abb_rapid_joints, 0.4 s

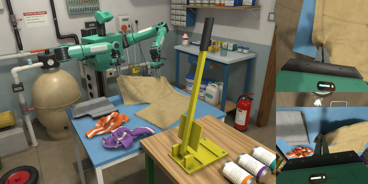R joints 111 52 -98 127 -85 88 -96, 477 -210 1039, 18 -3 -98, 17 99 0, 5. L joints 112 30 -118 104 94 -65 61, 602 112 950, 19 -2 -98, -17 -99 -1, 4. Torso joints 595. Base. Camera 1663 -1276 1586, -63 66 -41, 74 67 -5
T_ROB_R: MoveAbsJ [111.0,52.2,-98.2,127.2,-85.1,87.9,-95.9], vmax, fine, tool0;
T_ROB_R: g_MoveTo 4.6;
T_ROB_L: MoveAbsJ [111.6,29.6,-117.8,104.0,94.5,-64.8,61.5], vmax, fine, tool0;
T_ROB_L: g_MoveTo 3.7;
Set_torso [595.0];
Set_base [0.0,0.0,0.0];

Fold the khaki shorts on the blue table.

T_ROB_R: MoveAbsJ [112.9,50.3,-96.7,117.6,-81.4,90.6,-103.5], vmax, fine, tool0;
T_ROB_R: g_MoveTo 0.0;
T_ROB_L: MoveAbsJ [112.2,28.3,-116.3,99.4,98.1,-67.1,57.4], vmax, fine, tool0;
T_ROB_L: g_MoveTo 0.0;
Set_torso [596.6];
Set_base [0.1,-0.1,0.0];
